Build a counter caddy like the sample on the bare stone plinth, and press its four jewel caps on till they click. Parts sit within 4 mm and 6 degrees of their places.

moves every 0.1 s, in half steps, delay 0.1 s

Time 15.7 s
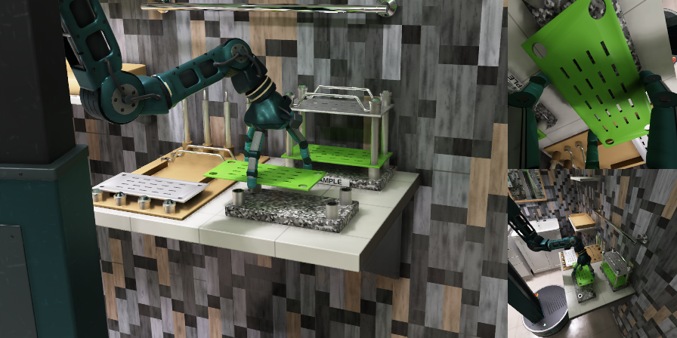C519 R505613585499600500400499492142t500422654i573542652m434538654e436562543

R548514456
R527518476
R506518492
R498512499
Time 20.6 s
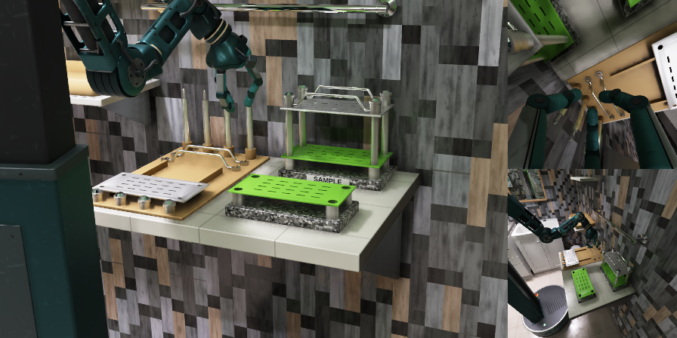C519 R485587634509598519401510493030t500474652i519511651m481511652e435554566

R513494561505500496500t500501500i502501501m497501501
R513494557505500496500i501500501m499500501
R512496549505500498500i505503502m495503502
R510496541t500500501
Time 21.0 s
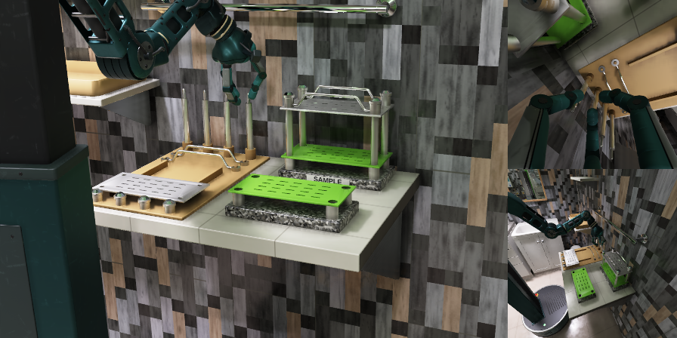C519 R488586645511597521401512494028t500475652i518511652m481511652e437549573

R508496532503500499500
R505498521
R502500513
R501498507503500499500
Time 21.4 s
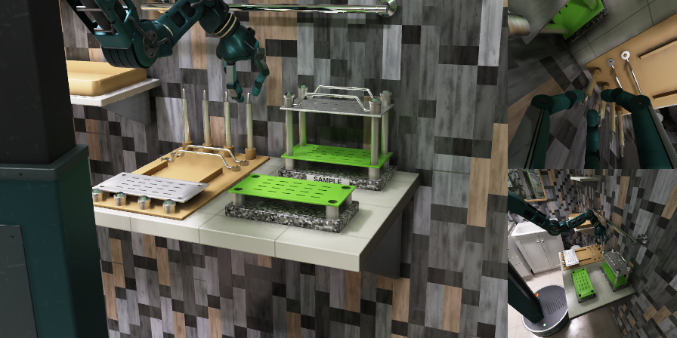C519 R490586652511597523401513494032t500476653i521512652m479512652e439545579

hold
hold
hold
hold
R504514509
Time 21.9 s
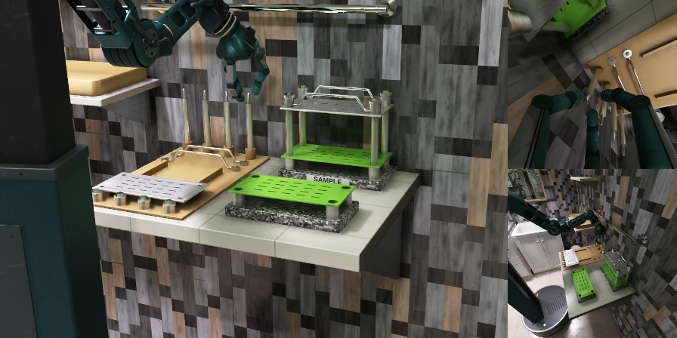C519 R490586652511596524401513494032t500476653i521512652m479512652e439545578

R509530518t500503500i498499500m502499500
R508542520t500504498i495497498m505497498
R506546514t500516493i481489490m519489490
R504540509t500501500i499500500m501499500
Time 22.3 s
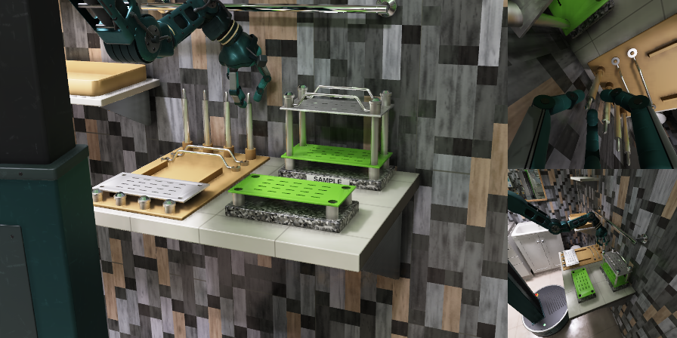C519 R491591655511597524401513494028t500478652i519511652m480511652e440543581

R503530504t500510496i489493494m512493494
R498520499t500516492i484491490m518490489
R500506500t500515492m518490488
Rt500510495i488493493m512493493
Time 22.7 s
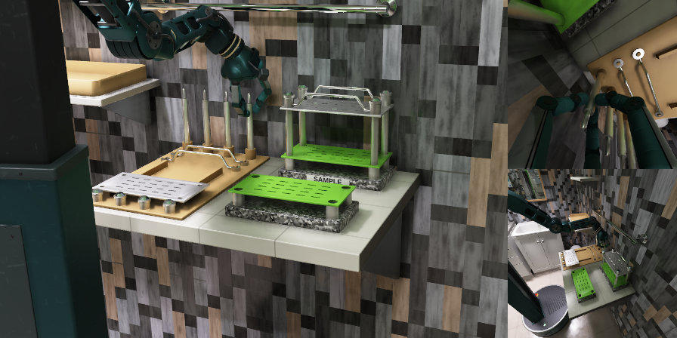C519 R491598656511597524401513494011t500485650i511506648m489507649e440542582

Rt500513493i485491491m515491490
Rt500525484i472484477m528484476
Rt500532476i465480465m536479464
Ri465480464
hold
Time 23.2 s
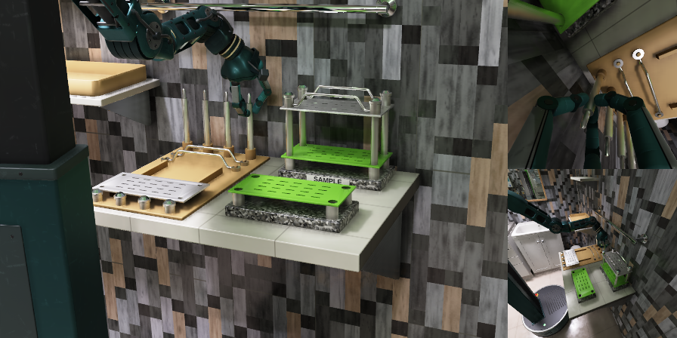C519 R491598656511597524401513494010t500485649i510506648m489506648e440542582

Rt500532476
hold
R501498503
R500484500
R500464500
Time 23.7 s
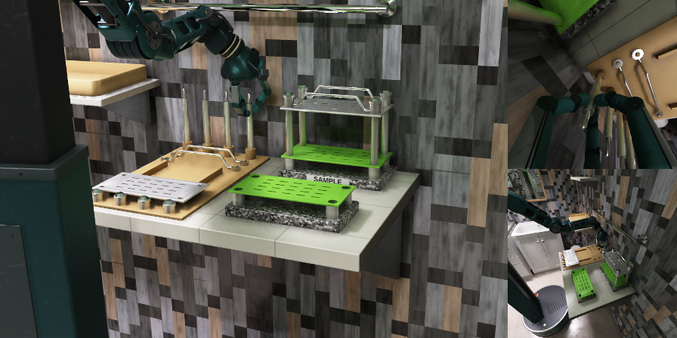C519 R491598656511597523401513494009t500485649i510506648m490506648e440541582

R495450488
R489444474
R480450444
R476460417498502499500
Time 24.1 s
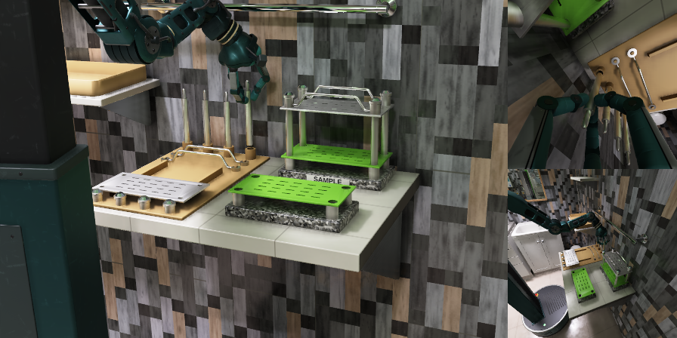C519 R490587652511596524401513494009t500485649i510506648m490506648e438547576

R487476400497504501500
R503488393496506503500
R514494392496510503500
R523498397497510501500
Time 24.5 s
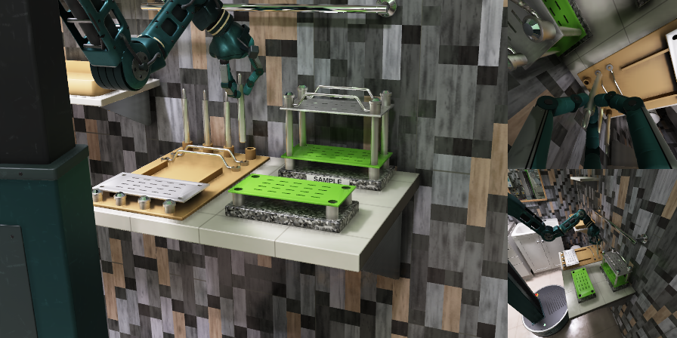C519 R487582630512597522401512498009t500485649i510506648m490506648e435556562

R538500402497510501500
R551500407496510503500
R565500417496510503500
R574500424497510501500
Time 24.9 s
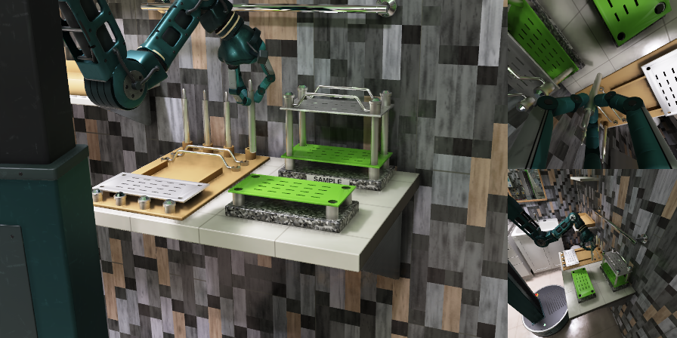C519 R495581611512597520401512504009t500485649i510506648m490506648e435559554

R579500428497510501500
R579500431497510501500
R580500429497510501500
R579500428497510501500
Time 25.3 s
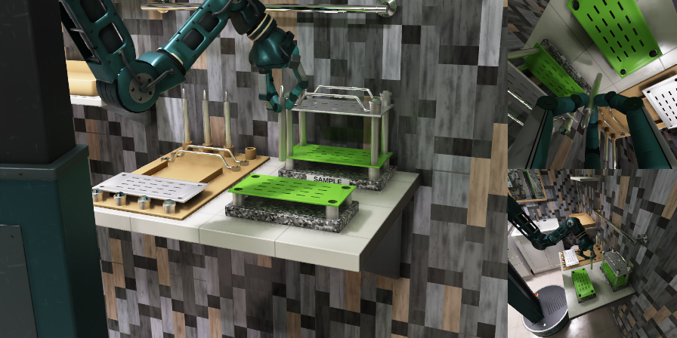C519 R511582595512598518401510511009t500485649i510506648m490506648e442559549

R578498430496508498500
R577500432496508498500
R572500436497510501500
R564498443497508501500
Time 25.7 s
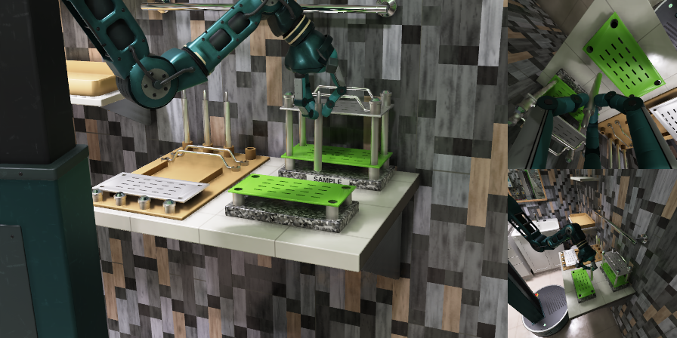C519 R528582579513598515402510517009t500485649i510506648m490506648e451556546

R544498460498506499500
R526500477
R512500490
R505498496
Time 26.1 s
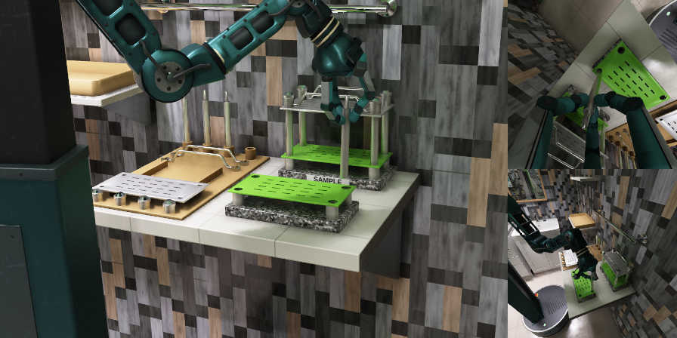C519 R539582569513598514403510522009t500485649i510506648m490506648e458553543

Ri466479465
hold
hold
R496510500499502497500
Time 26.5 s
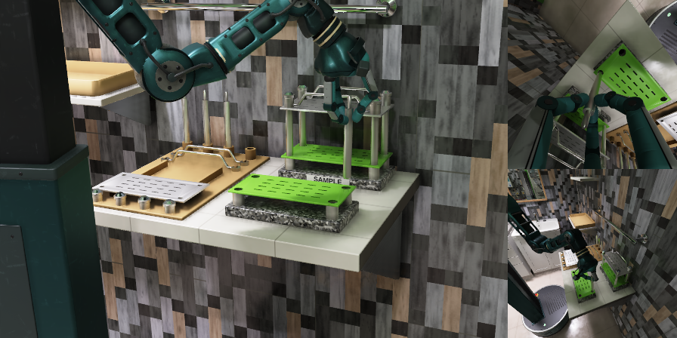C519 R540582569513598513403510522009t500485649i510506648m490506648e458553543

R495520502
R495522502499500497500i466479465m534479466
R497518501i466479465
R498518499i466479465
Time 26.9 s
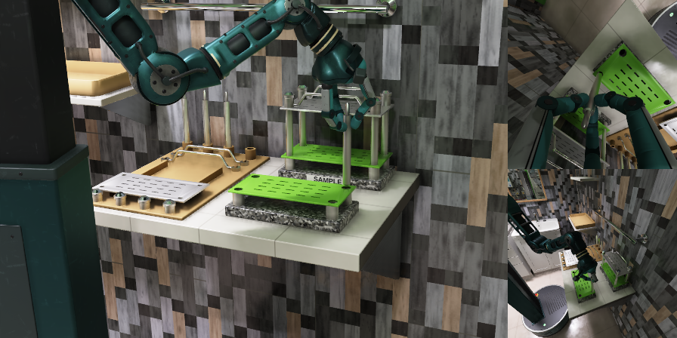C519 R539586569515598513403512522009t500485649i510506648m490506648e455554543

R500516500i466479465
R500514500i466479465
R500512500i466479465
R500508500i466479465
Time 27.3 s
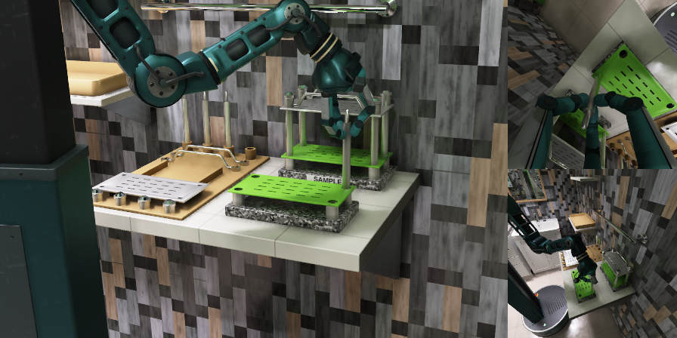C519 R539589569515598513403512522009t500485649i510506648m490506648e455555543

Ri466479465m534479466
Ri466479465m534479466
Ri466479465m534479466
R500500500i466479465m534479466
R500510500i466478465m534479466
R500520500i466478465m534479466
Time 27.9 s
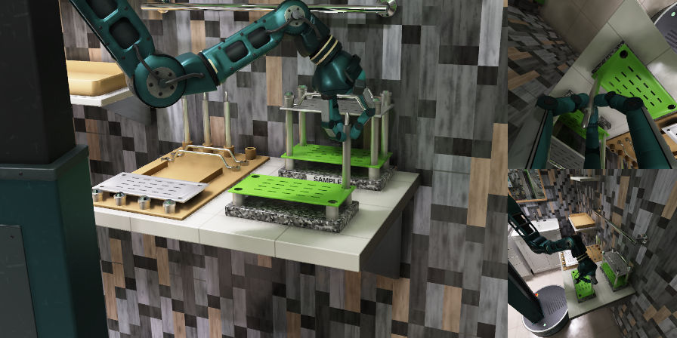C519 R539590569515598513403512522009t500485649i510506648m490506648e454555542

R500522500t500532475i466478465m534479466
R500520500t500526483i473482476m528483476
R500512500t500509495i489493493m511493493
Rt500499500i500500501m500500501
